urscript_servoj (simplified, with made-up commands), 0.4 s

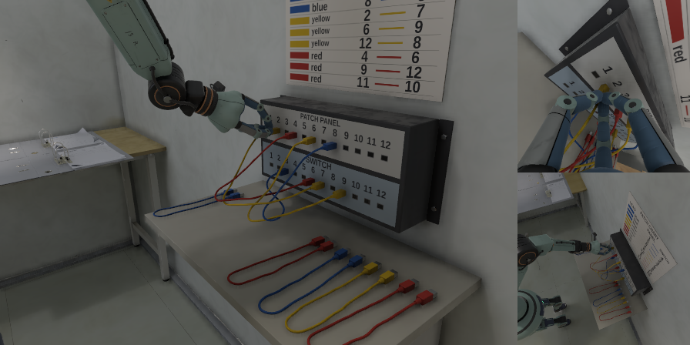R joints -23 33 106 52 -38 27, 652 159 217, 88 -13 -45, 10 -89 45, 0, tips 0 -9 146, 2 2 146, -10 5 146. Torso joints 284. Base. Camera 126 -532 414, 55 76 -34, 80 -59 -3
servoj([-0.4022, 0.5721, 1.8492, 0.9064, -0.6661, 0.4755])
rq_move(255)
set_thumb([0.000, -0.009, 0.146])
set_index([0.002, 0.002, 0.146])
set_middle([-0.010, 0.005, 0.146])
set_torso([0.284])
set_base([0.000, 0.000, 0.0000])

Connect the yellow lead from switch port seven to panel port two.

servoj([-0.3989, 0.5797, 1.8401, 0.8998, -0.6696, 0.4801])
set_thumb([0.000, -0.007, 0.144])
set_index([0.000, 0.000, 0.143])
set_middle([-0.005, 0.003, 0.143])
set_base([0.000, 0.000, -0.0002])
